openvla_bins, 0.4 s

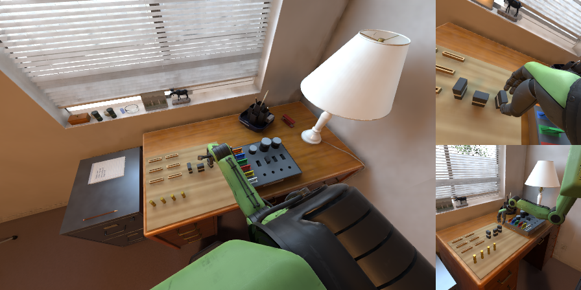R -41 75 825, -16 63 76, -9 -77 63, 32, tips 15 24 124, 24 70 125, 6 71 126, -10 41 66. Base. Head -28 52. Camera 812, 0 -62 -79

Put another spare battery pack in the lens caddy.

90 140 136 133 110 98 84 128 128 128 128 128 128 128 128 128 128 128 128 128 128 128 128 128
